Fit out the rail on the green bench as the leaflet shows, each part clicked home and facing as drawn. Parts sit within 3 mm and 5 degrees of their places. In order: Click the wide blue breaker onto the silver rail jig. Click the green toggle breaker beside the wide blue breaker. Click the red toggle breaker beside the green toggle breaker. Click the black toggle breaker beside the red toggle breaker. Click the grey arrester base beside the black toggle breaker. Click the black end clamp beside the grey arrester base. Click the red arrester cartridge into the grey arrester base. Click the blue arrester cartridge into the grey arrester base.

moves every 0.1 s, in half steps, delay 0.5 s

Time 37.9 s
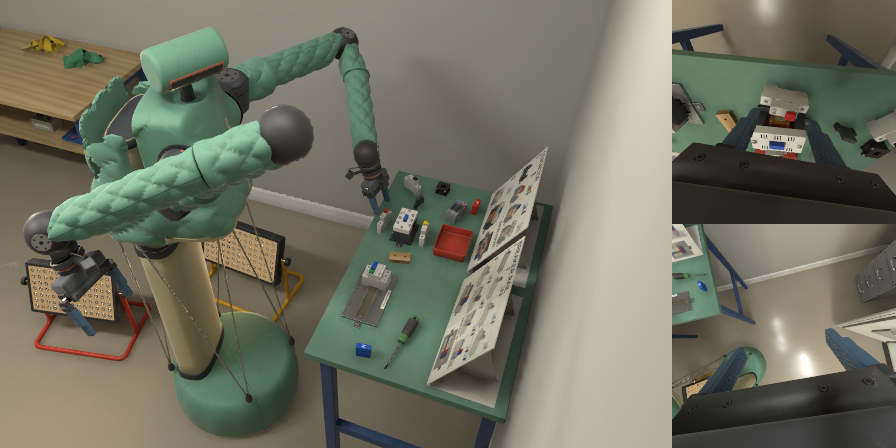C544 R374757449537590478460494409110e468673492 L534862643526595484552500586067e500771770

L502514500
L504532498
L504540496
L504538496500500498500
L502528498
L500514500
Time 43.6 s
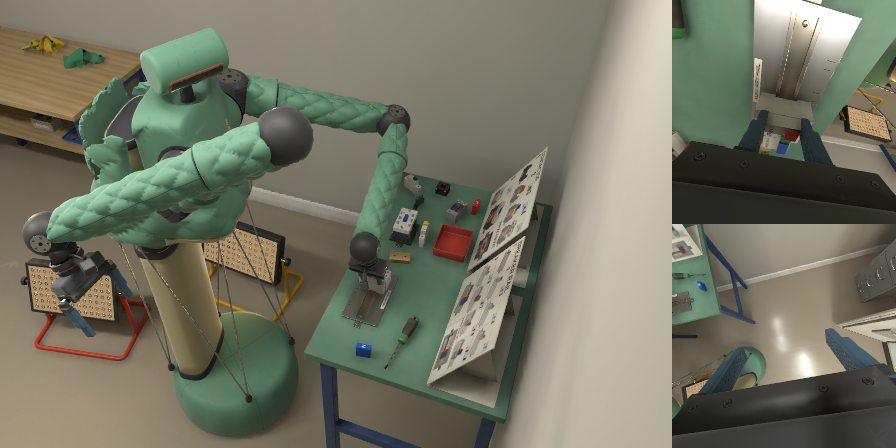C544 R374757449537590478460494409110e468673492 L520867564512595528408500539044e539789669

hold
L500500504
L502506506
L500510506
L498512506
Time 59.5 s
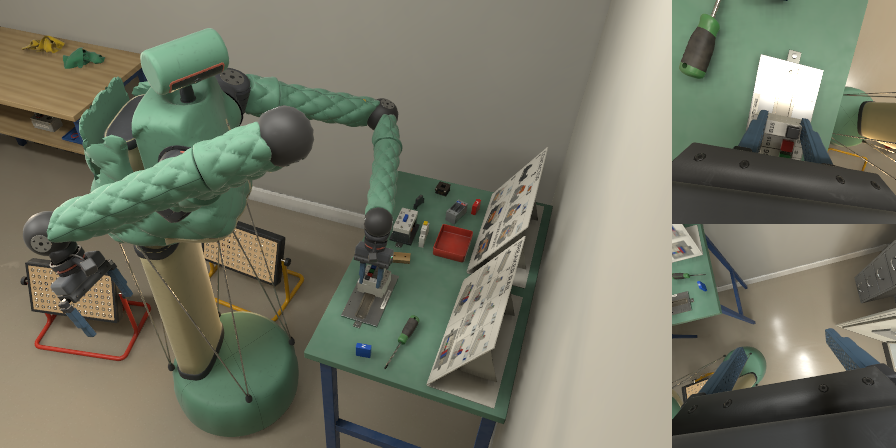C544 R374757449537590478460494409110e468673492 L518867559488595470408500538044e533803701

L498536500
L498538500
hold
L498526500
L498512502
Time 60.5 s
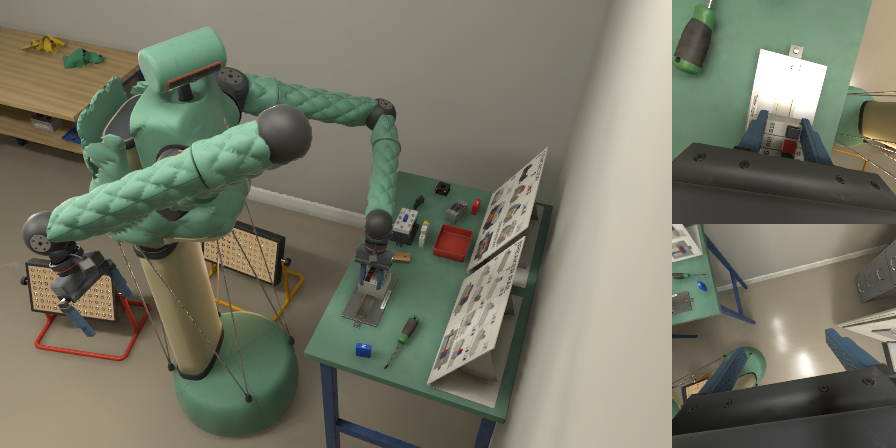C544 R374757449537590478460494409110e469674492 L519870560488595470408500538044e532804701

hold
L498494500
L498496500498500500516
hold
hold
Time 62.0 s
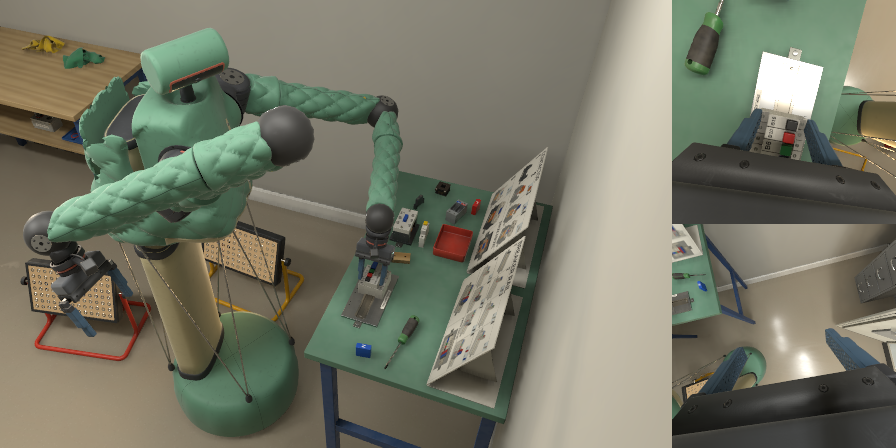C544 R374757449537590478460494409110e468673492 L520863561488595470408500538060e533801703

L540494553499534482500
L542494553499534482500
L540494551501532482500
L540496551501532482500
L542498553501532482500
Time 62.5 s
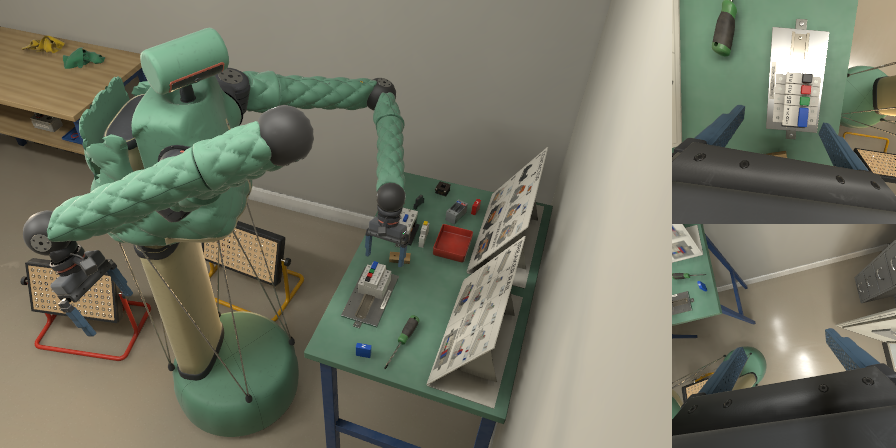C544 R374757449537590478460494409110e468673492 L532856577493596471418511556104e531790718

L542498553503532482500
L540498553503532482500
L540498551503532484500
L542500551503532484500e489482526
L542500551503534484500e489480526
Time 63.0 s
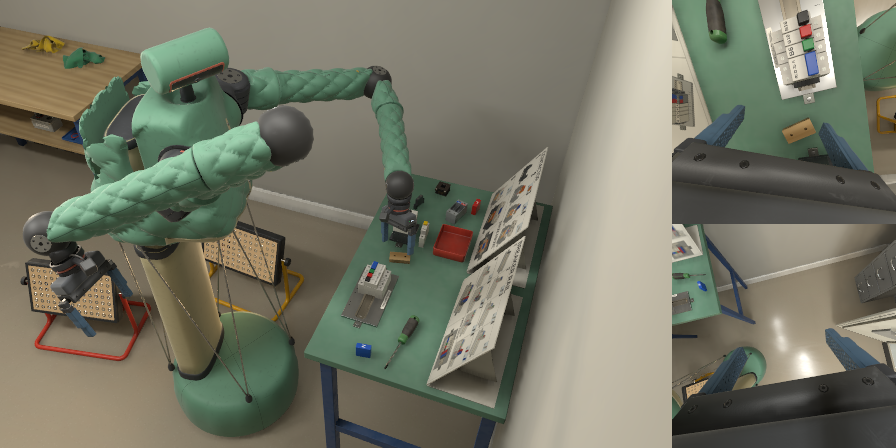C544 R374757449537590478460494409110e467673492 L543855589500596473439521576104e528786727

L542500553505534482500
L540500553505532484500
L540500553505532484500
L542502553505534484500
L542502551505534484500
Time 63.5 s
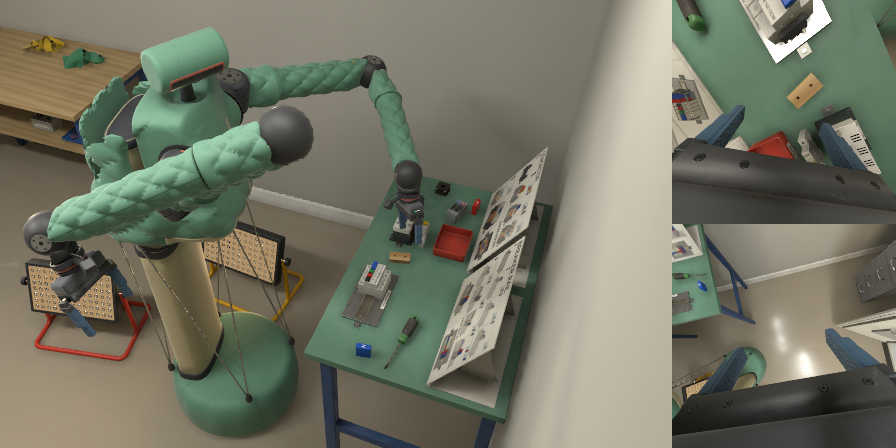C544 R374757449537590478460494409110e467673491 L555856603507596474469527591104e524781737

L542502551505532484500
L542504553507532484500
L542504551507532484500
L542504551508534486500e492488512
L542506553508534486500
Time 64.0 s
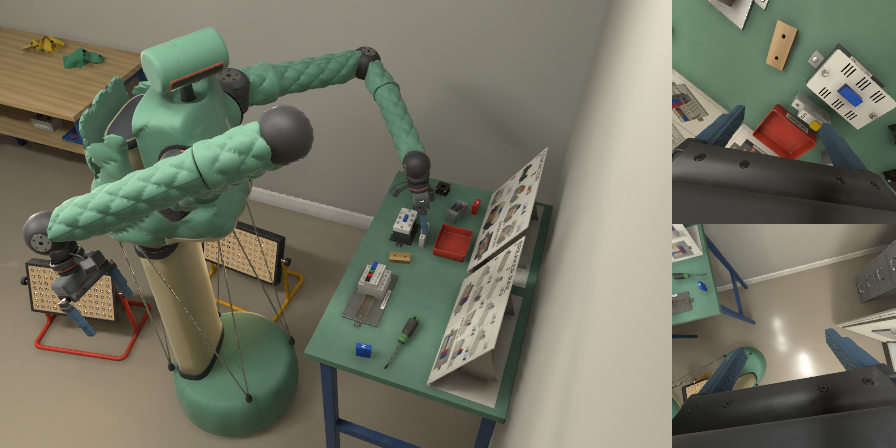C544 R374757449537590478460494409110e467673492 L567857616514596476503524597104e520777746

L544506551509534484500
L544506553509532484500
L550508558510532486500
L552514564510530486500
L556520568506520490500
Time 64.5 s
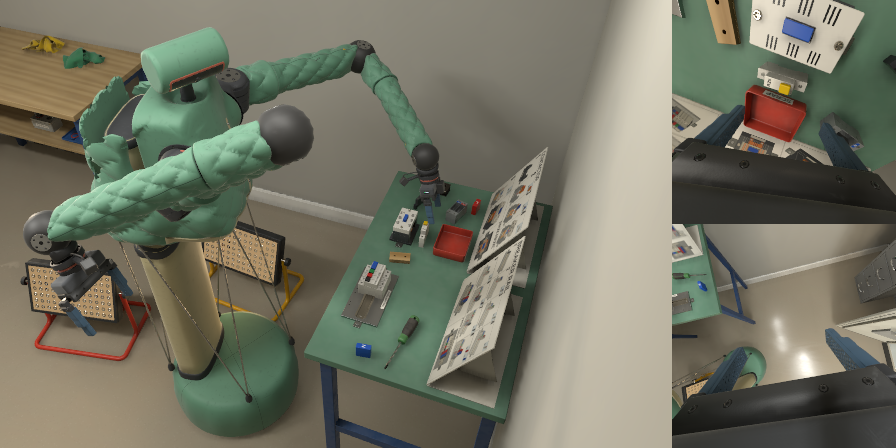C544 R374757449537590478460494409110e468673492 L579859630520595476536516592104e515775753

L558528568504512494500
L546528547
L527526527
L510516510
L500504502
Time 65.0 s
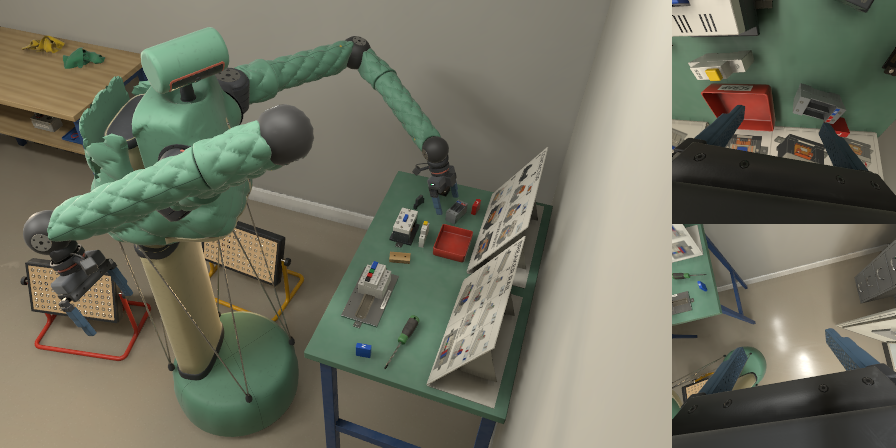C544 R374757449537590478460494409110e468673491 L592862645526594477562502578104e512773758

hold
hold
hold
hold
L498498498
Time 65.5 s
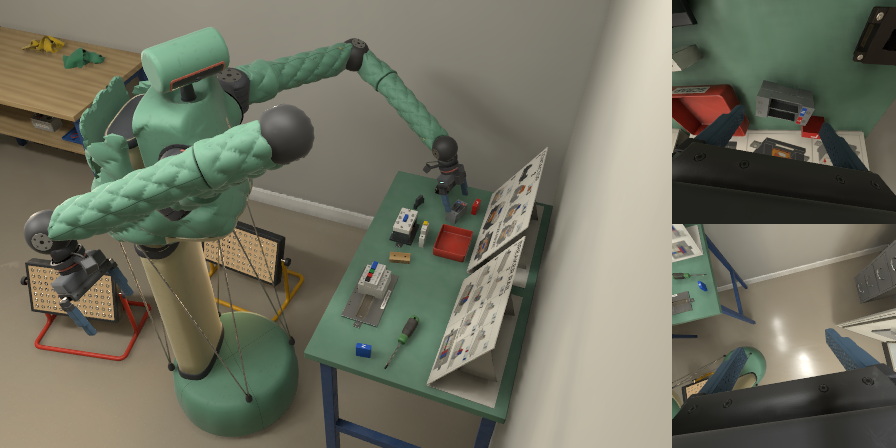C544 R374757449537590478460494409110e467673491 L601869654526594477565501576104e510776759

L498498496e512496488
L498496496e512496488
Le510504488
hold
hold
L500524496
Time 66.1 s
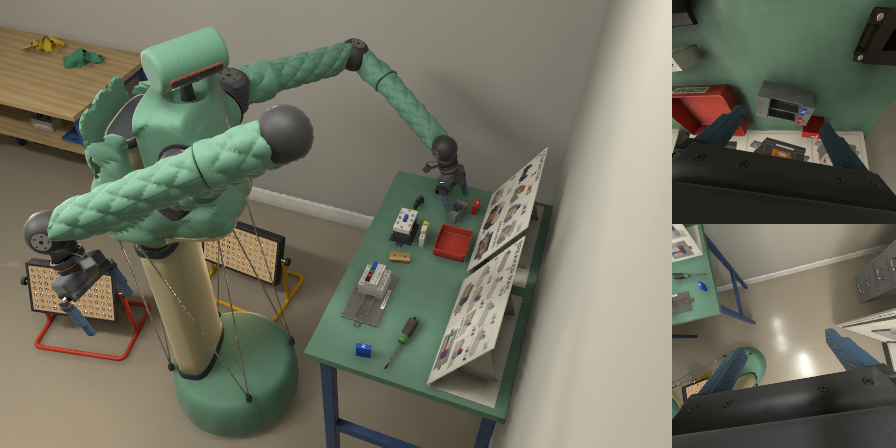C544 R374757449537590478460494409110e468673492 L601869654526594477565500576104e511775759

L504546494
L504548496
L504530498
L500512498
L498500498
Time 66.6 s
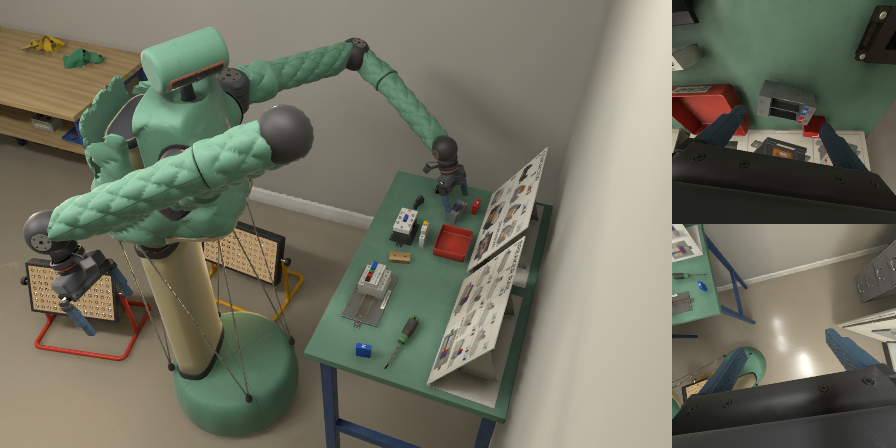C544 R374757449537590478460494409110e467673491 L601869653526594477565500576104e511775759

hold
L496496500500500500460
L498496500500500500460
L498498500500500500460
L498498498500500500460
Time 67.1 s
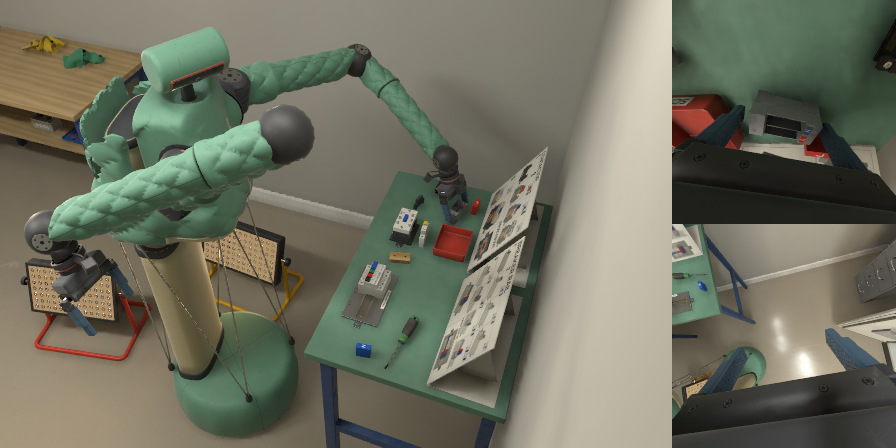C544 R374757449537590478460494409110e468673492 L603879652526594477565500576104e512780756

L498494498500500498490
L498472498500500498490
L496446498500500500490
L488428486500496502500
L473422471500490504500e510470494
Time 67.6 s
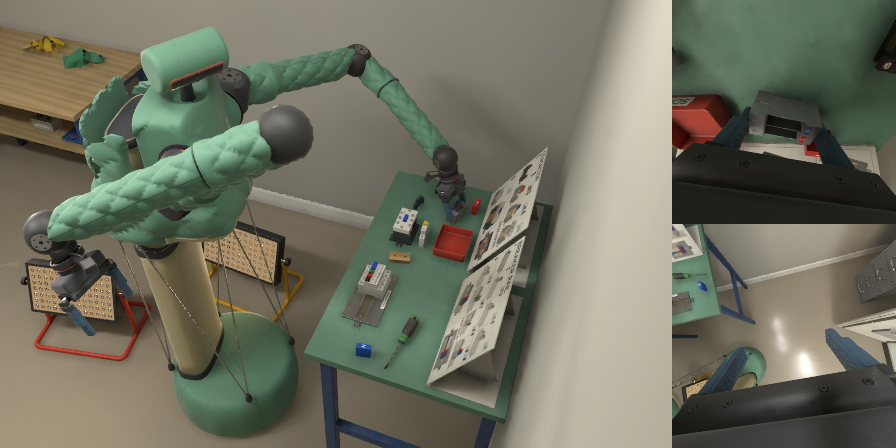C544 R374757449537590478460494409110e468673492 L602878652526594477565500576081e512780756

L458430451500480504500e517472483
L448440438498472506500
L444456432498468508500
L446464434498466508500
L446470434498464508500
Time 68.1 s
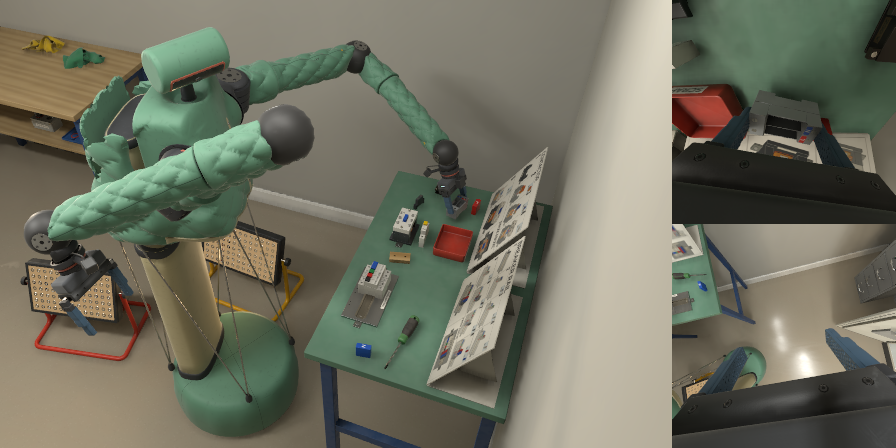C544 R374757449537590478460494409110e467673491 L602869651527594477564501577081e512776757

L446474436498464508500
L444474434498464506500
L444476436498464506500e534498449
L442478436498462506500
L444482436500464506500
